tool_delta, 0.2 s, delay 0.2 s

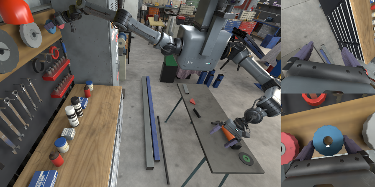R -604 281 1017, -89 45 -2, 2 0 -100, 94. L 506 647 422, -48 87 -11, -74 -34 58, 94. Base. Camera 989, 5 64 77, 100 -9 0

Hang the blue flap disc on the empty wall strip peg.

R515501429500498500500 L500500500 B500500500
